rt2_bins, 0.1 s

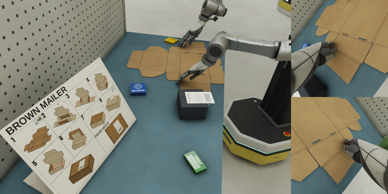R 551 -211 870, -28 1 -96, 96 -4 -28, 39, tips 30 105 101, 29 155 105, 4 166 109, -19 157 105. L 732 222 871, -17 22 -96, -62 73 28, 39, tips 30 -104 101, 29 -155 104, 4 -165 111, -19 -156 105. Base. Camera 1214 1033 1540, -19 -75 -63, -97 24 0

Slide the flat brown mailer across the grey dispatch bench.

0 125 125 128 128 129 137 162 128 128 128 128 128 128 128 128 128 128 128 128 121 131 128 128 128 127 161 128 128 128 128 128 128 128 128 128 128 128 128 128 128 128
